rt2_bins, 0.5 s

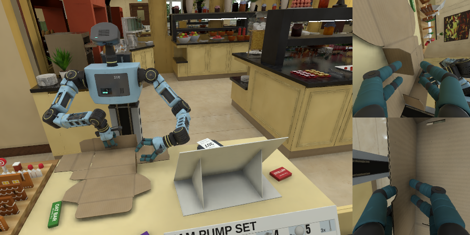R 335 9 835, -32 13 -94, 95 12 -30, 0, tips 19 -11 130, 19 3 129, -19 5 129, -19 -9 129. L 498 191 883, 3 -92 -39, -19 -38 90, 35, tips 19 25 131, 19 -27 131, -19 -26 131, -19 26 131. Base. Camera 1369 352 1491, -90 2 -44, 4 100 -3

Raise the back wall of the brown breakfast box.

0 128 128 128 128 128 128 255 128 128 128 128 128 128 128 128 128 128 128 128 139 137 129 122 124 155 119 128 141 128 128 116 128 128 116 128 128 140 128 128 128 128
